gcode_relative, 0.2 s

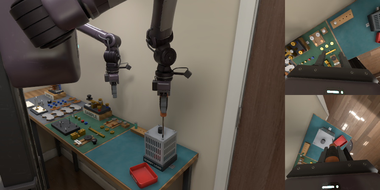R 440 -31 302, 0 0 -100, -45 -90 0, 29. L 314 341 248, 0 0 -100, -9 -100 0, 44. Base. Camera 116 -721 647, 30 88 -36, 94 -33 -1

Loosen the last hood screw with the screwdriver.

T1 G91 G1 X-0.8 Y-1.4 Z0.1 A0.1 B0.1 C-23.5 S0.3
T2 G91 G1 X-0.3 Y-0.4 Z0.2
